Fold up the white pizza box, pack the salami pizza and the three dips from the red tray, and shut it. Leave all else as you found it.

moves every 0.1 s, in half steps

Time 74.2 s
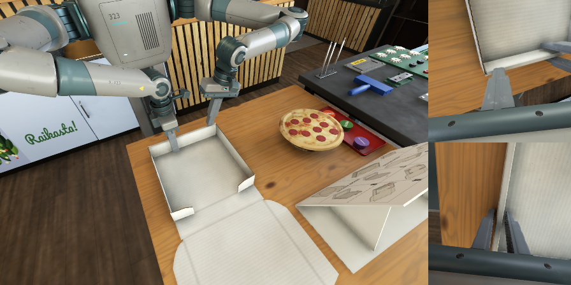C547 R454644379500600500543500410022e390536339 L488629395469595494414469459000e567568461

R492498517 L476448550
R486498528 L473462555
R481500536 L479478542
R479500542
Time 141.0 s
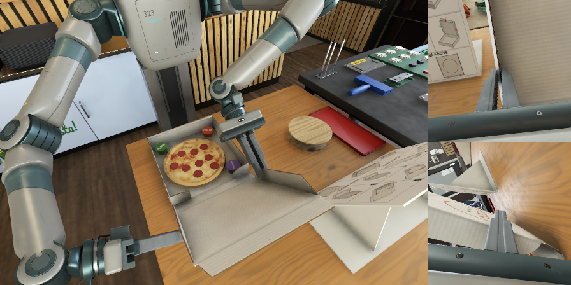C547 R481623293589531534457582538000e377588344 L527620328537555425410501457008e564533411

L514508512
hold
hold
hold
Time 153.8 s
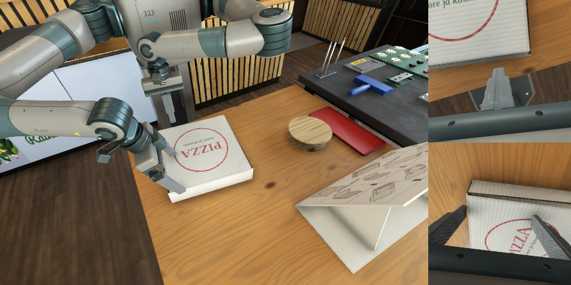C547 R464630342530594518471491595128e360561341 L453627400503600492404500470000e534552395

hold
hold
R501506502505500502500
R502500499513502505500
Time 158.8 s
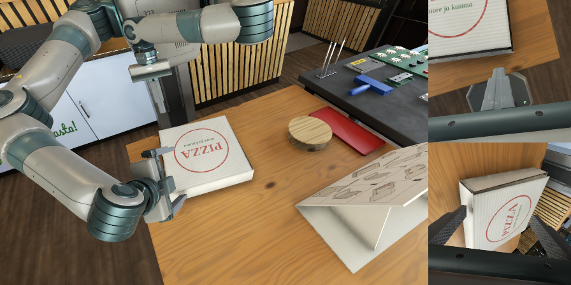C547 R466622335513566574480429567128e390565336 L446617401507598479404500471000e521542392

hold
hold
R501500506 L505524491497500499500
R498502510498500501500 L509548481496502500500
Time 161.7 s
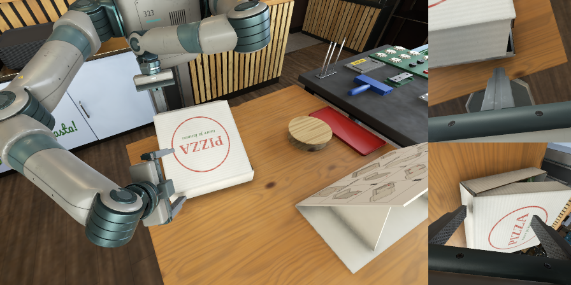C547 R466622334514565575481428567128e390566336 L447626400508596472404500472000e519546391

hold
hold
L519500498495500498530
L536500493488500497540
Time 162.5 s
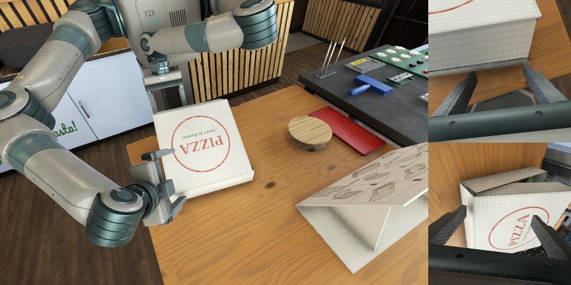C547 R466622334514565575481428567128e390566336 L456627397511592462404500472091e524545392

L553502486480500493530
L553504482480500493508
L547508471480500493500
L536514463482500494500
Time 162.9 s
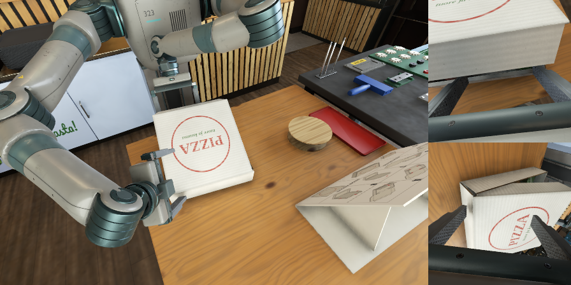C547 R466622334514565575481428567128e390566336 L464628393514586451404500473128e527544393

L526522463488500497500
L515528470
L509532476
L507532480497500499500
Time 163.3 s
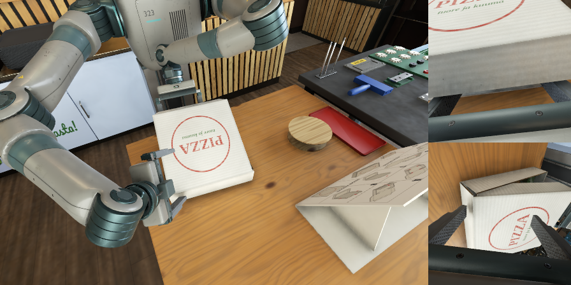C547 R466622334514565575481428567128e390566336 L467632387515583447404500473128e530546394

L506530484
L504524489
L504520494
L501516497
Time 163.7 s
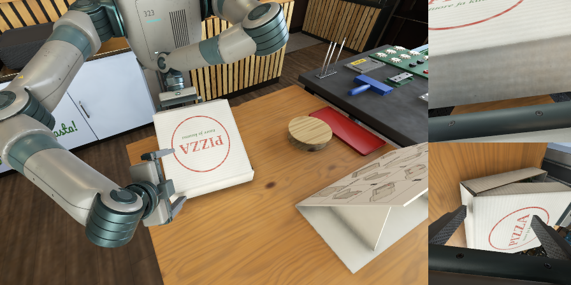C547 R466622334514565575481428567128e390566336 L468636385516583446404500473128e530549394

hold
L501508502
hold
hold
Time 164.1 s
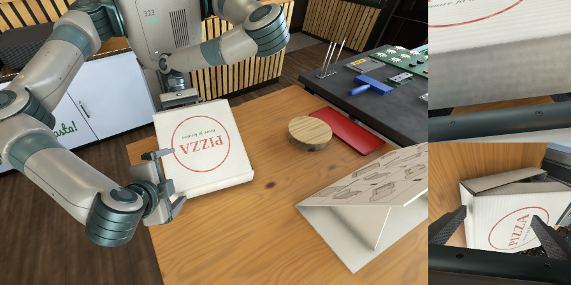C547 R466622334514565575481428567128e391566336 L468637385515583445404499473127e531550394

L503504501
L503502501
L504500498
L504500494
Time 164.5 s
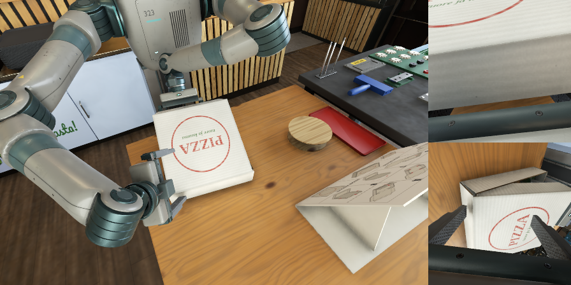C547 R466622334514565575481428567128e390566336 L468637385514583446404499473128e532550394

L505500491
L505502491
hold
hold
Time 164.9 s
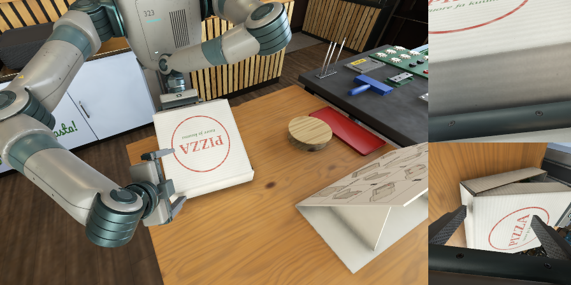C547 R466622334514565575481428567128e390566336 L469637383515583446404499473128e532549394

hold
L503494503
L508488508
L522484515501498497500
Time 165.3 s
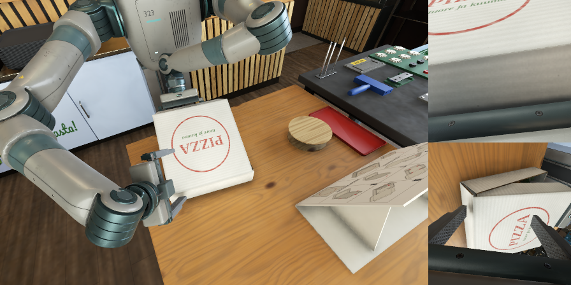C547 R466622334514565575481428567128e390566336 L469637383515583446404500473128e532549394

L537486521
L550490524501498497500
L554496525
L543502519
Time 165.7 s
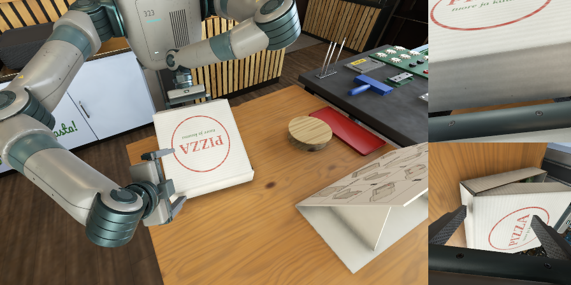C547 R466622334514565575481428567128e390566336 L477635387517583447404501472128e538547396

L528510514
L515514509
L506514504
L502508499
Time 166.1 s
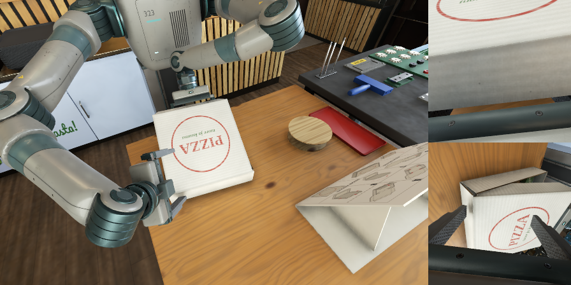C547 R466622334514565575481428567128e390566336 L479638387517583447404501472128e541548397

L502504495
L503502492
L505502491500500500500
L504502489
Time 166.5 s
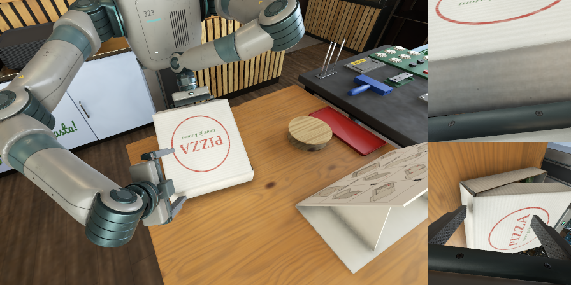C547 R466622334514565575481428567128e390566336 L480638386518583447404502471128e541548397

L505500491
L502500495
L501500497
hold
hold
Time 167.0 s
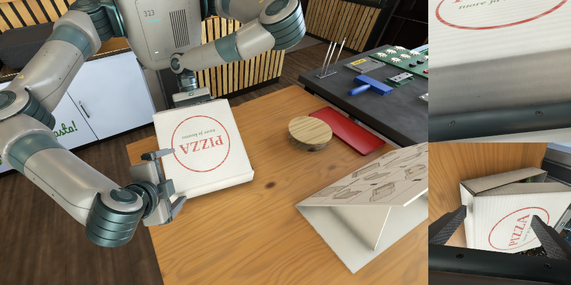C547 R466622334514565575481428567128e390566336 L480638385518583447404502471128e542547398

hold
L499492507
L496482515
L491468525
L487458536499500503494e488472497
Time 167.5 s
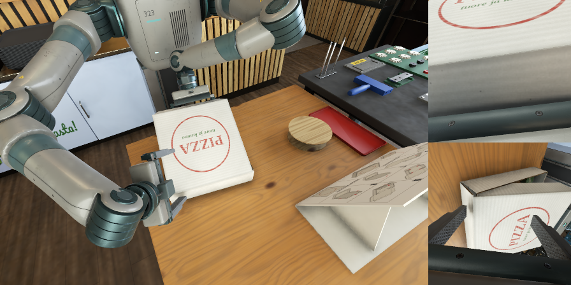C547 R466622334514565575481428567128e390566336 L480636387517583447404502472128e541546397

L481454543502500504500
R500500504498500501500 L473456549507502506476
R499504509486500497500 L457464551518500506500
R497510514473500492500 L444474552527500508468
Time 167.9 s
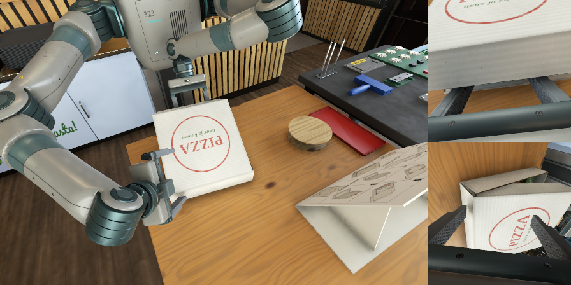C547 R466623334514567573481429568128e389566336 L475628394515585450404500472097e538542396

R495512519463498490500 L436484543534500509500
R493514520460498489500 L434492533535500511465
R497512519465500489500 L436496523535500511500
R497510514472500490500e455486506 L437498520535500511465
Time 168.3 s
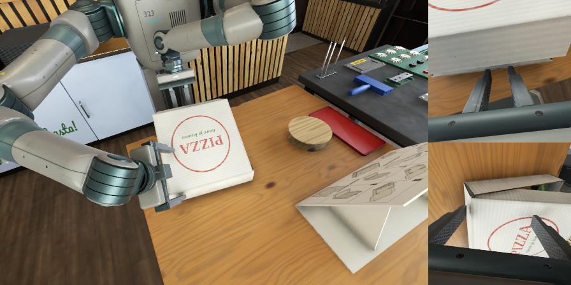C547 R465625337518580558477447581128e378563337 L464627400510594468404501472032e534541395

R498508512477500492500e461484506 L436498519535500511500
R498508512478500494500e467486505 L439498520533500512500
R498510510478500494500 L456498514525500509500
R498506512480500493500
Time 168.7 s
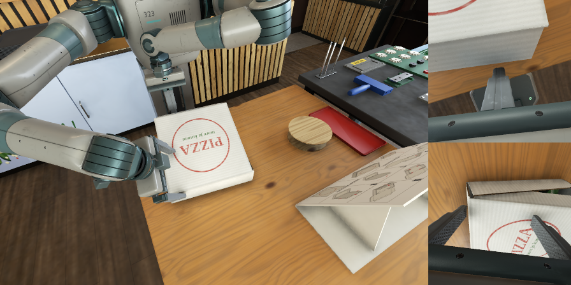C547 R465627338521586546475459588128e371561338 L455627402505599486404501472000e532544394

R499504509487500495500
hold
hold
hold
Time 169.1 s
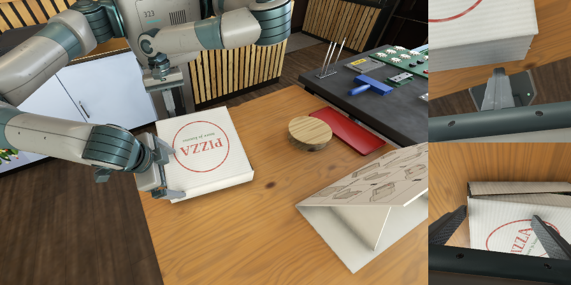C547 R465628339523588541474465590128e369560339 L454626403504599489404500472000e532544394

hold
hold
L505498491
L508500479
L511506469498500501500
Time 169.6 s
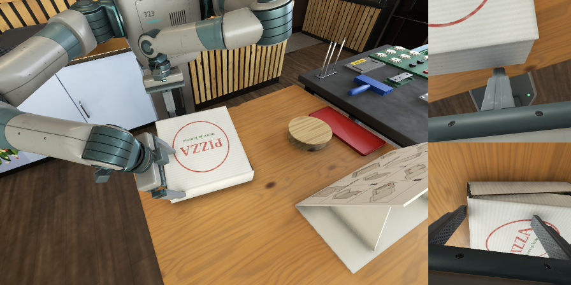C547 R465628339523588541474465590128e369560339 L454627400504599489404501472000e533544395

L511512469496500500500
L511514469
L511512469495500498500
L511510469493500499500
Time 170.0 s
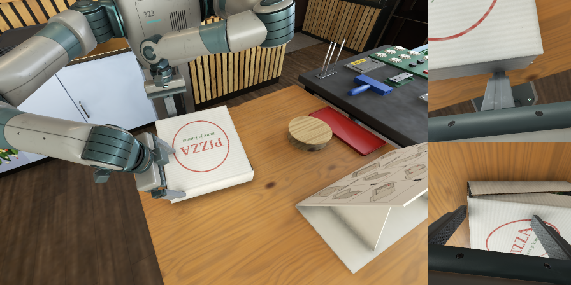C547 R465628339523588541474465590128e369560339 L456629396504599487404500472000e535546395

L509508470492500497500
L507506480493500499500
hold
hold
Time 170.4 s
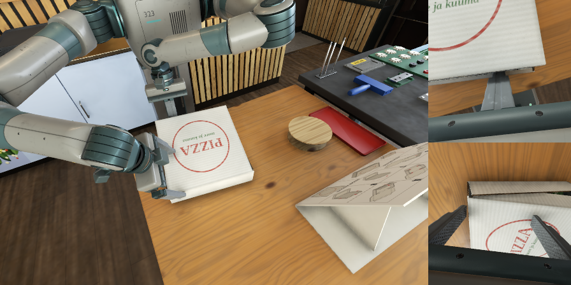C547 R465628339523588542474464590128e369560339 L457630392505599484404500472000e536546395

L502496499
hold
hold
R498508505486500497500
R499514507476500495500
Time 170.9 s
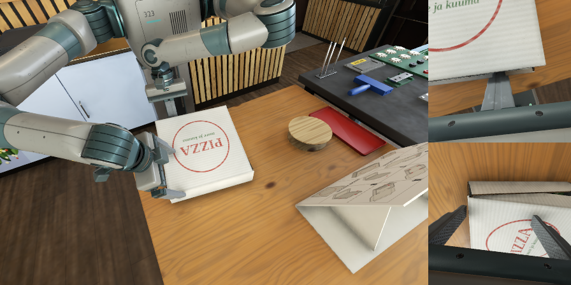C547 R465628339524588541474466590128e368560339 L457631392505599484404500472000e536546395

R498518510473500492500 L500496504
R498520510473500492500 L499494507500500500500
R499522509473500492500 L496490515503500501500
R499518509473500494500 L495486524505500502500
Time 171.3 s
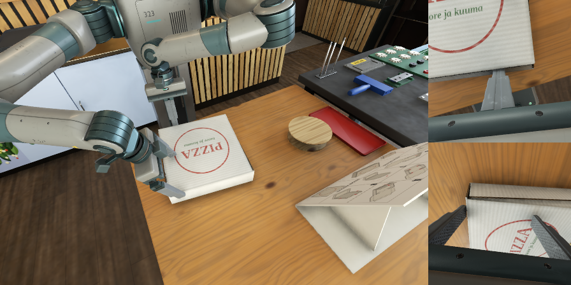C547 R464631340528593525473482595128e363560340 L456630393505599485404500472000e536546395

R501510506478500494500 L493486529512500503500
R501508506482500494500 L494488531517500504500
R502504504487500495500 L495492524
R502502504 L497496514508500503500
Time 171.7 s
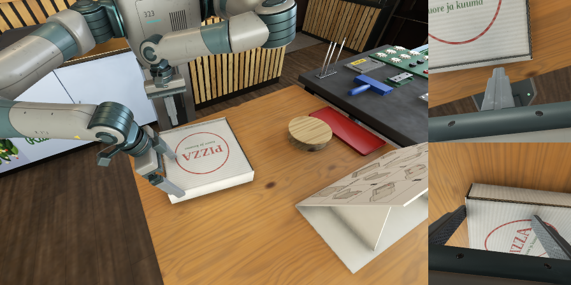C547 R464632340531594516473492596128e360560341 L455628397503600493404501472000e536546396

L499498507
hold
hold
L538500492512500503500
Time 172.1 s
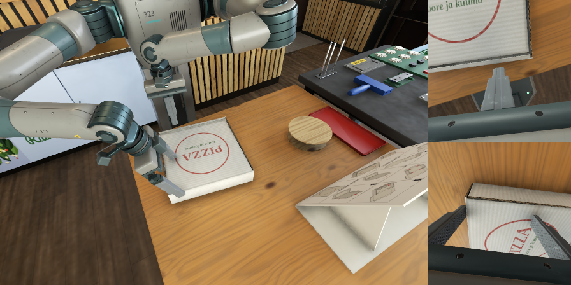C547 R464632340531594516473493596128e360560341 L455628398502600494404500472000e537547396

L571502483525500507500
L570512481523500508500
R502494504 L542522491
R494458501498500501500 L513526499
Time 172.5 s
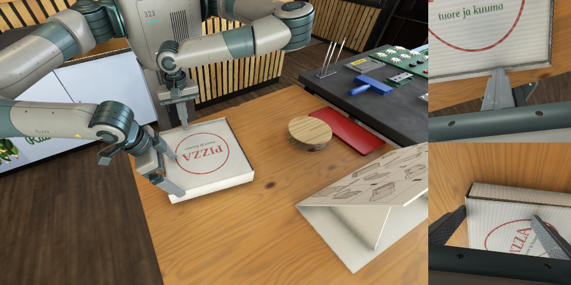C547 R464632340531594516473493596128e360560341 L465631395498600505404500473000e549550401

R482418499496500502500 L503524501
R462388499493498505500e476440506 L501520502
R445384499491498508500e464434513 Le500512500
R434386498489500509500
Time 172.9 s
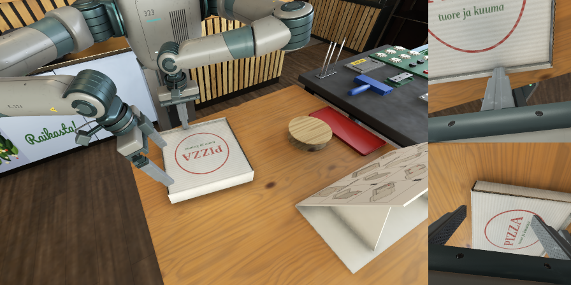C547 R459617340529595513472496596128e356552343 L465631395498600505404500473000e549551401

R434394498487500510500
R452422501
R474458500 L500520504
hold
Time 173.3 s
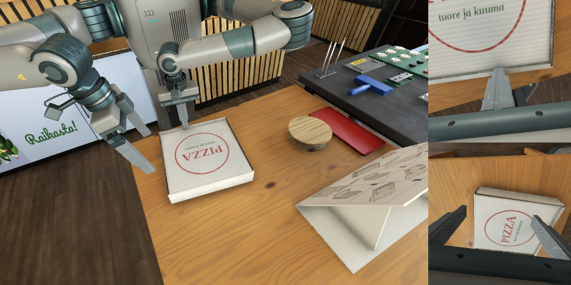C547 R450603340525597507472500596128e349544345 L465631395499600505404500473000e549550401

hold
hold
hold
L497480508500500500510
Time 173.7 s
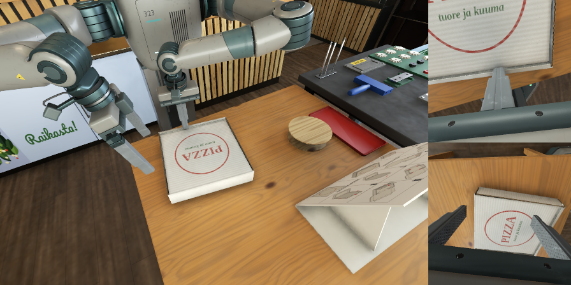C547 R450603340525597507472500596128e349544345 L465631395499600505404500473000e549550401

R501498502 L492442512499500498539
L483420520497500499500
L472418531493500499535
L467434540492500497500
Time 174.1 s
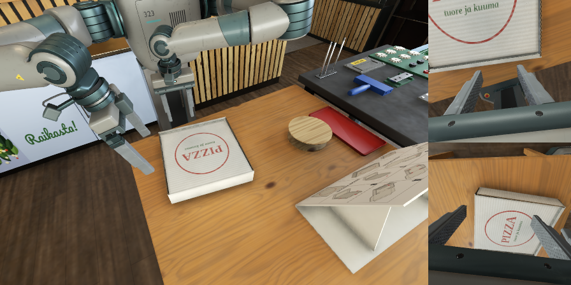C547 R450603339525597507472500596128e349544345 L462620398499600503404500473068e547543400

L465444541492500497530
L466448538492500497500
L465450539493500499530e461450491
L465448541493500499500e453450492
